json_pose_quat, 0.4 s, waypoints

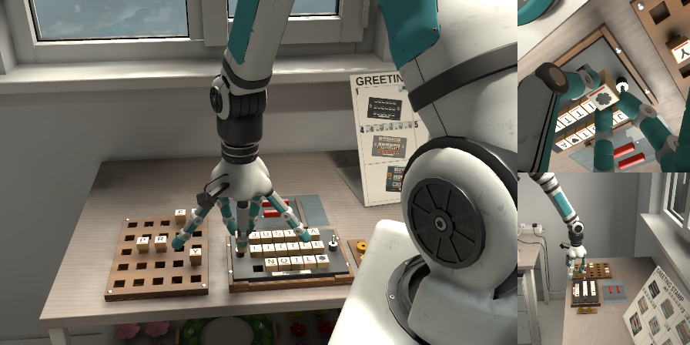R 415 -270 842, 0 1 -100, 49 -87 0, 23, tips 0 -19 147, 109 -36 133, 12 16 147, -11 16 147, -106 -34 135. Base. Camera 100 367 1350, 35 -80 -48, -92 -40 -1
{"arm": {"position": [0.415, -0.270, 0.842], "rotation": [0.002, -0.968, -0.250, -0.003], "gripper": 0.023, "thumb": [0.000, -0.019, 0.147], "index": [0.109, -0.036, 0.133], "middle": [0.012, 0.016, 0.147], "ring": [-0.011, 0.016, 0.147], "little": [-0.106, -0.034, 0.135]}, "base": [0.000, 0.000, 0.000]}

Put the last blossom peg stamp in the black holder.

{"arm": {"position": [0.390, -0.286, 0.807], "rotation": [0.001, -0.968, -0.250, 0.000], "gripper": 0.008, "thumb": [0.000, -0.016, 0.146], "index": [0.108, -0.035, 0.134], "middle": [0.010, 0.013, 0.146], "ring": [-0.011, 0.013, 0.145], "little": [-0.107, -0.035, 0.134]}}
